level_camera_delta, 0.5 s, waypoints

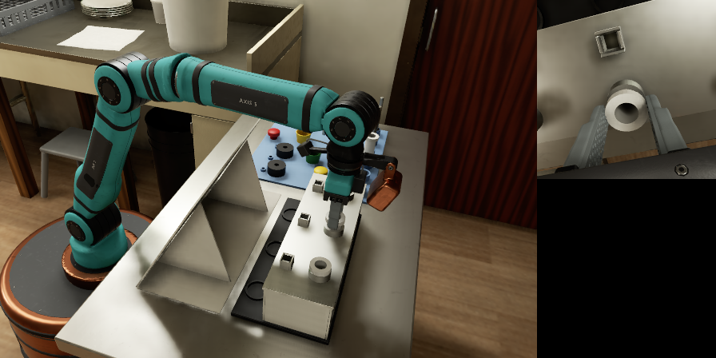R 159 594 706, -1 100 0, 32 0 95, 40. Base. Camera 748, 2 58 81, 100 -3 0

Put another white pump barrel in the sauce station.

R500515500500500500490 B500501500
